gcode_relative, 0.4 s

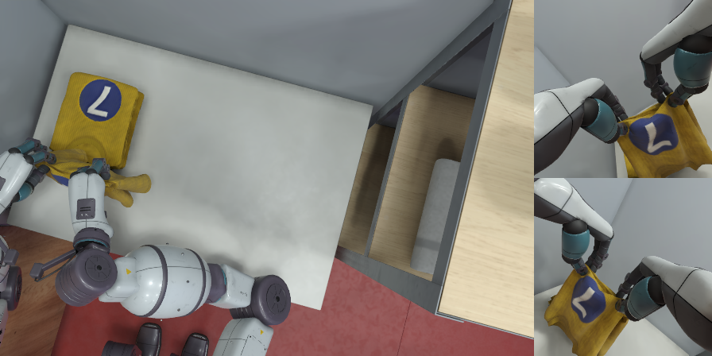R 647 96 1079, 30 14 -94, 92 23 33, 1, tips 25 48 152, 33 70 154, 6 70 153. L 658 215 1080, 33 -10 -94, -93 12 -34, 3, tips 18 -49 152, 28 -71 154, 5 -73 155. Base. Camera 649 -268 2134, 8 1 -100, 21 -98 0

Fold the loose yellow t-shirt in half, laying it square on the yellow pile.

T1 G91 G1 X0.0 Y0.0 Z0.0 A0.0 B0.0 C0.0 S0.0
T2 G91 G1 X0.1 Y-0.8 Z0.8 A-0.1 B-0.1 C-0.2 S0.0
